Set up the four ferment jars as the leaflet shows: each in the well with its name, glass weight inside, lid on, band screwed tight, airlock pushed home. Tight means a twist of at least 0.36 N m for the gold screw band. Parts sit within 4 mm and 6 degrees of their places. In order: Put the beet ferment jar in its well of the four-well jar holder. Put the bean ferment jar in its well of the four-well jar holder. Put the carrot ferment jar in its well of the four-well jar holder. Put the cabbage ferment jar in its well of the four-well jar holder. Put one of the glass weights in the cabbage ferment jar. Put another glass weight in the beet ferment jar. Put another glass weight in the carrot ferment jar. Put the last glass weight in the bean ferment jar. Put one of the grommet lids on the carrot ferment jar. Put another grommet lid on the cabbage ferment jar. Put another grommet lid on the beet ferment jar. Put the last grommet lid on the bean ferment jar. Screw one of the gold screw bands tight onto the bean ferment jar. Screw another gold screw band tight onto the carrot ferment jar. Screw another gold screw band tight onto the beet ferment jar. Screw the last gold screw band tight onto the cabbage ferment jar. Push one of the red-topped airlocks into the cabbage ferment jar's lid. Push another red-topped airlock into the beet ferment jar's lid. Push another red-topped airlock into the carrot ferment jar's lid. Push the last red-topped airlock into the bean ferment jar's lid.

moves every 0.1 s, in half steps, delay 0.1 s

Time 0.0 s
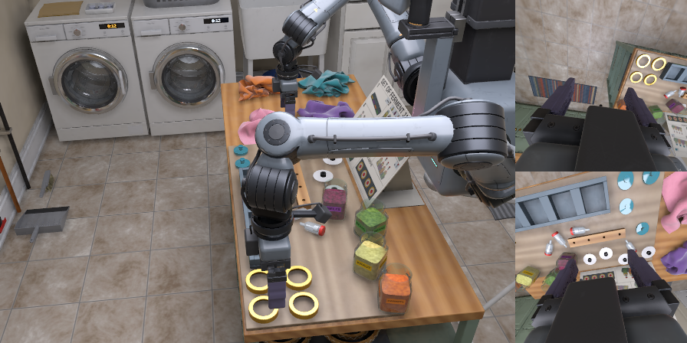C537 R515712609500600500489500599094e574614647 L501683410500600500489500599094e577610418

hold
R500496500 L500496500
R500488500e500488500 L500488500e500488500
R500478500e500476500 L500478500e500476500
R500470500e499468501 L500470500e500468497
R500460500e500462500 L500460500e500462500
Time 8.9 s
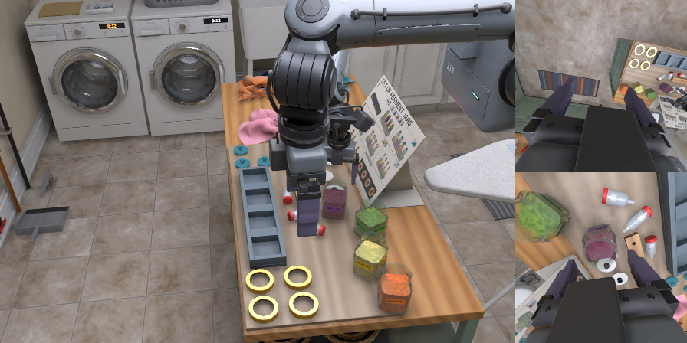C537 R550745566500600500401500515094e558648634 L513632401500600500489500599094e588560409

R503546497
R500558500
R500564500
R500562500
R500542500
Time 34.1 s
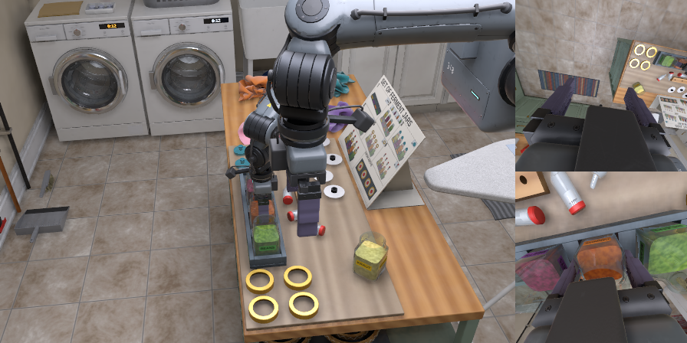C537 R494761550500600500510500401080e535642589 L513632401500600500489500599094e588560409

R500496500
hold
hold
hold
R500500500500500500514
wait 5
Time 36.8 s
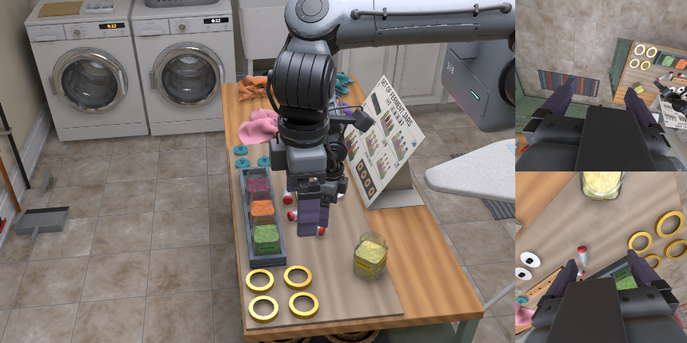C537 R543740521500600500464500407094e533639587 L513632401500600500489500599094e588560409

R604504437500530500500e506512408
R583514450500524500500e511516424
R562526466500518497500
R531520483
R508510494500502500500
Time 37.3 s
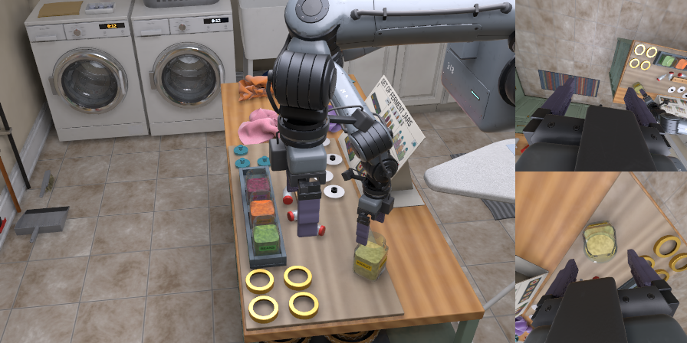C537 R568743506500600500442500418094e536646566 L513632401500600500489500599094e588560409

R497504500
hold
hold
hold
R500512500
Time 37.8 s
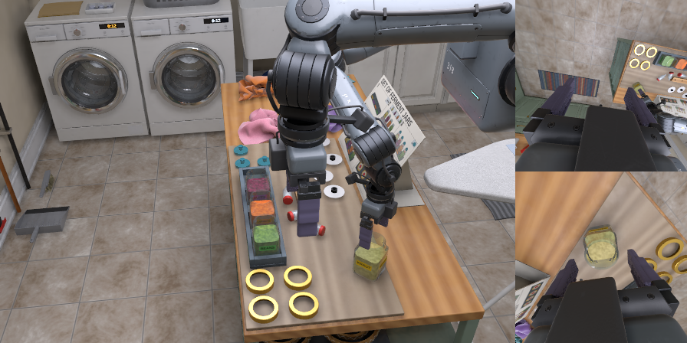C537 R569745506500600500442500419094e537647565 L513632401500600500489500599094e588560409

R499526501500502500500
R500544500
R500560500
R500566500
R500560500
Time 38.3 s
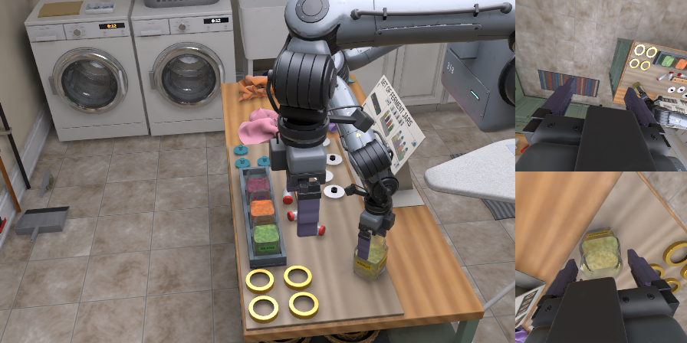C537 R569756506500600500441500419094e539653565 L513632401500600500489500599094e588560409

R500542500
R500520500
R500506500
R500502500
hold
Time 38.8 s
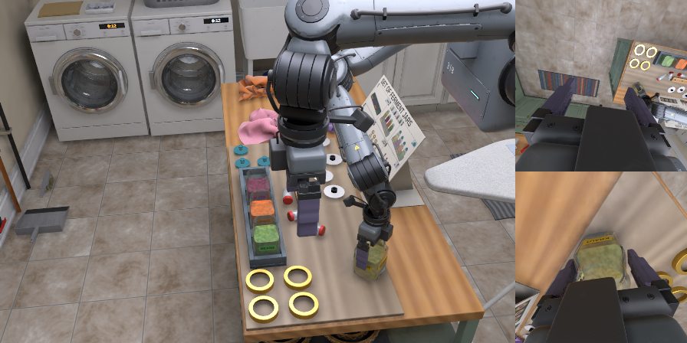C537 R568764506500600500441500419094e542658565 L513632401500600500489500599094e588560409

hold
R500500500500500500460
R500500500500500500460
R500500500500500500460
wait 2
R501500499500500500460
R500500500500500500490
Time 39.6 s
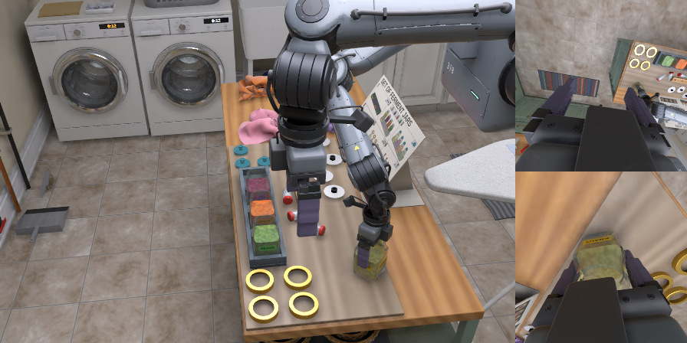C537 R568764506500600500441500419080e542658565 L513632401500600500489500599094e588560409

R500500500500500500490
R500500500500500500490
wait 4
R499462504e486476506
R493424510500502500500e473454516
R473406527500508500500e468442538
R458406548500512500500
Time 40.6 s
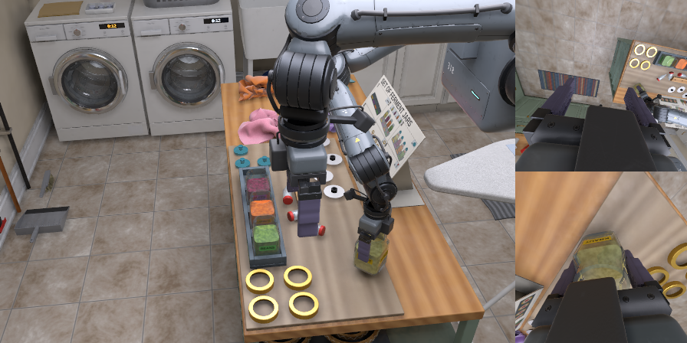C537 R568756507500600500440500420080e540653566 L513632401500600500489500599094e588560409

R443426570500516500500
R433454583500520500500
R429470590500520500500
R427474591500520500500
R427476588500522500500e511462595
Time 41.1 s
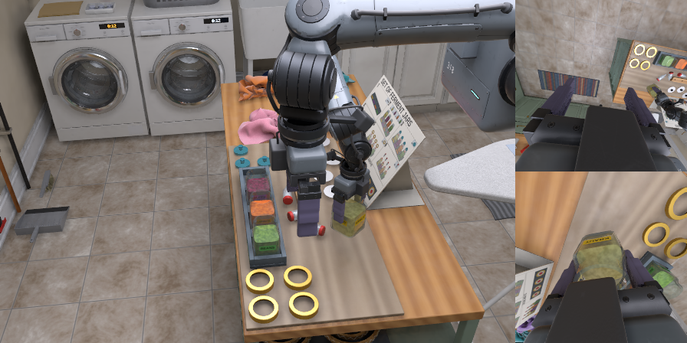C537 R552740526500600500428500430080e534640591 L513632401500600500489500599094e588560409

R426478590501522501500e516462589
R427476591501520501500e523466585
R427476591500522500500e528468578
R426478590500522500500e529470570
R426476590501522501500e530474563
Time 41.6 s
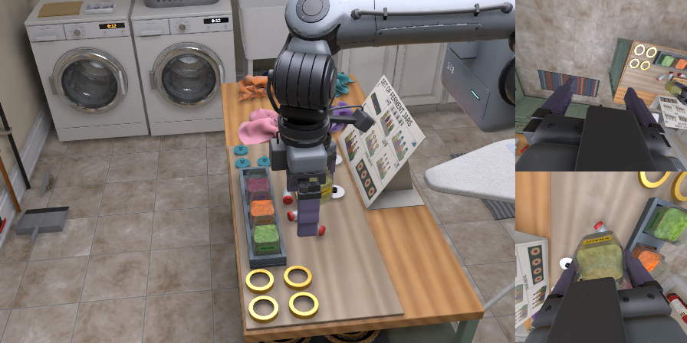C537 R532734551500600500415500447080e540630616 L513632401500600500489500599094e588560409

R426476590501522501500e529476554
R427478591500522500500e527474546
R427476591500522500500
R427476591501520501500
R426476590501520501500
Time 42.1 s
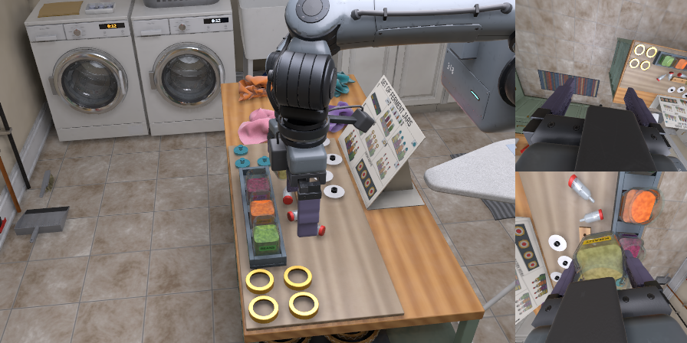C537 R511728577500600500406500466080e547624630 L513632401500600500489500599094e588560409

R427482591500522500500
R429500587500522500500
R436528580501518501500
R452564557501514501500e484528473
R471592536501508501500
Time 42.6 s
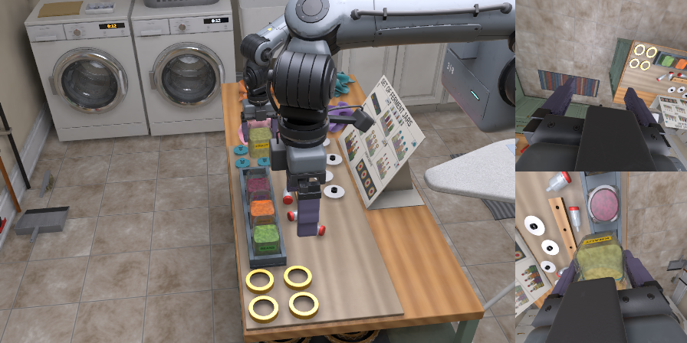C537 R491728601500600500401500485080e548624632 L513632401500600500489500599094e588560409

R489592514
R500574503
R499546499
R500524497
R499508499
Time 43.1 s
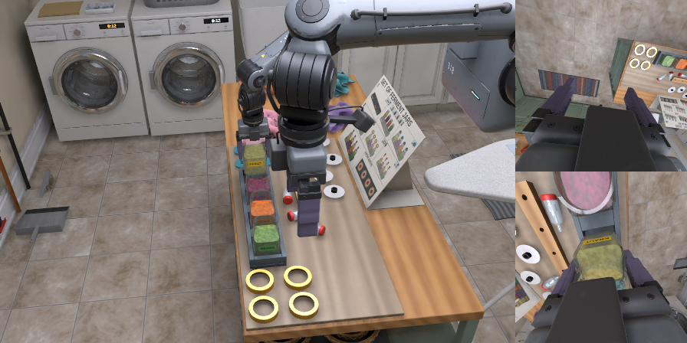C537 R488750606500600500401500489080e545636623 L513632401500600500489500599094e588560409

R500502500
hold
R500496500500502500500
hold
hold
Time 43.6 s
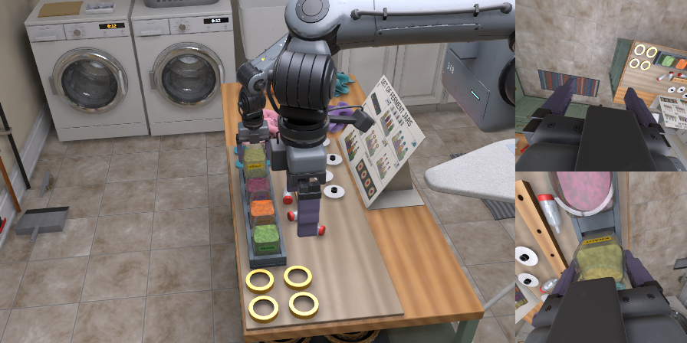C537 R488751606500600500401500489080e545637623 L513632401500600500489500599094e588560409

R500504500
R500514500499498499500
R500520500
R497522500
R497526500
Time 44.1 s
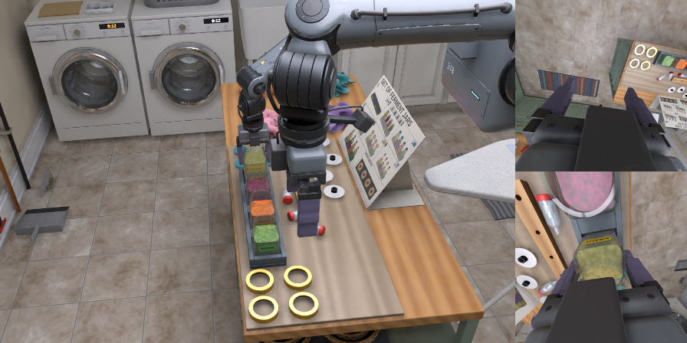C537 R488755605501600500401501488080e544639621 L513632401500600500489500599094e588560409

R499528499
R500520503
R499510501
R499502501
hold
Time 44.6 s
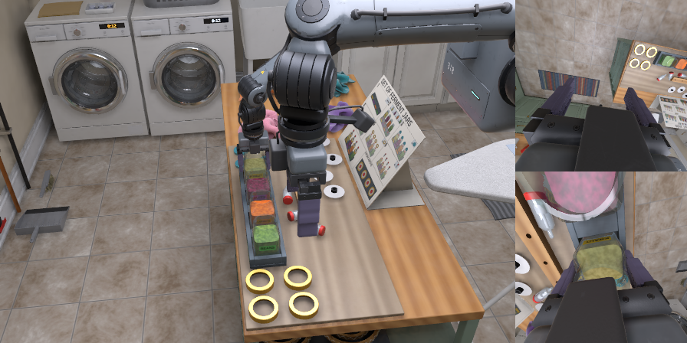C537 R488761606501600500401501488080e544644617 L513632401500600500489500599094e588560409

hold
R500496500
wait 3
R499500501500500500514
hold
hold
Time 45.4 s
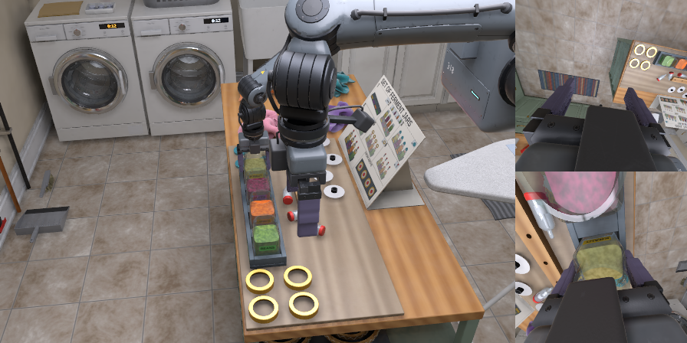C537 R488761605500600500401500488080e544644617 L513632401500600500489500599094e588560409

hold
hold
hold
hold
hold
R500476500
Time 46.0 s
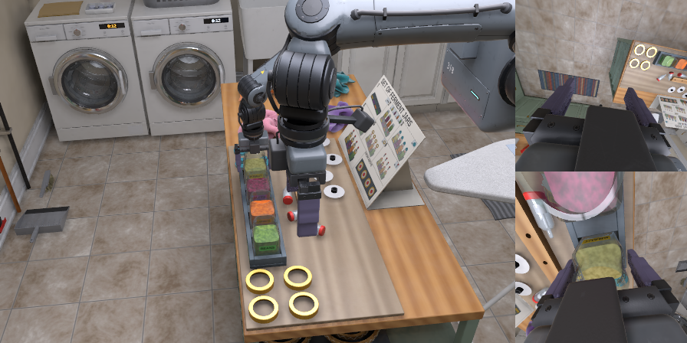C537 R488761606500600500401500488094e544644617 L513632401500600500489500599094e588560409

R500448500
R497426500
R500418500
R500418500
R500430500
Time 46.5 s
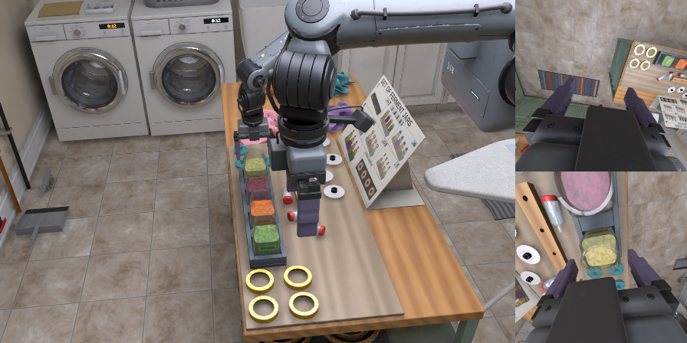C537 R488746606500600500401500488094e546635625 L513632401500600500489500599094e588560409

R500460500
R500488500
hold
hold
B501500499
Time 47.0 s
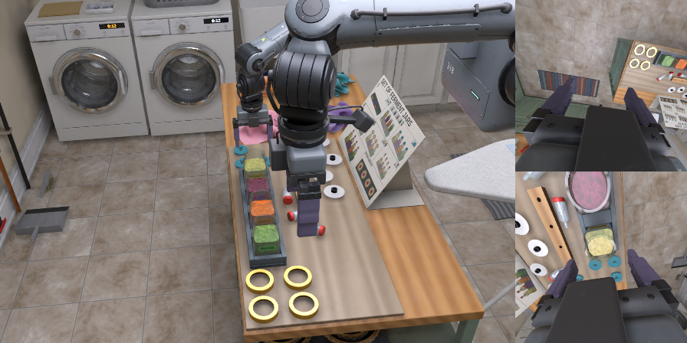C537 R488736606500600500401500488094e547630628 L513632401500600500489500599094e588560409

B508497493
R500500500 B520493482
B533488471
B544483461
B550480455
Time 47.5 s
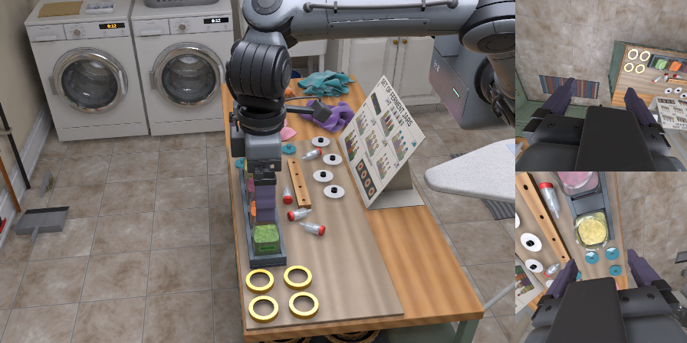C537 R483737617500600500400500495094e544630635 L494632412500600500496500600094e574560413

B553479452
B551480454
B545483459
B535487468
B523492479
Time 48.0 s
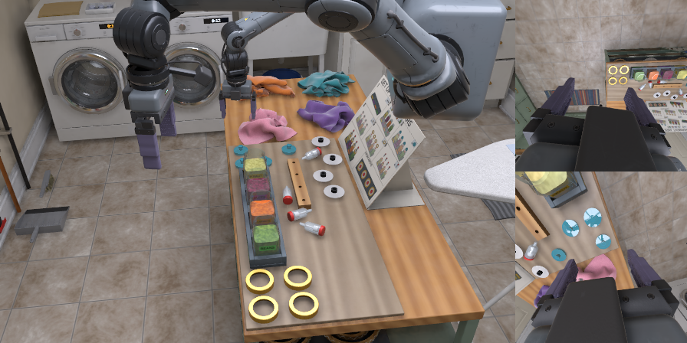C537 R473736651500600500401500512094e537630657 L449632446500600500513500599094e528560434

B510497491
hold
hold
hold
hold
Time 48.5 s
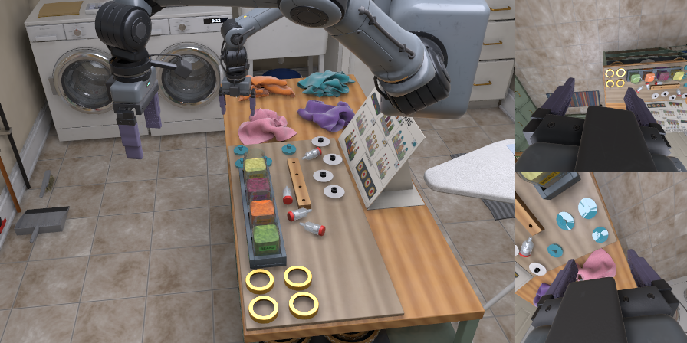C537 R473737655500600500401500515094e536630662 L444632451500600500515500599094e518560440

hold
R501536499500500500460
R501574496500500500460
R504596493500500500460
R501602496501500501460
R501592499501500501460
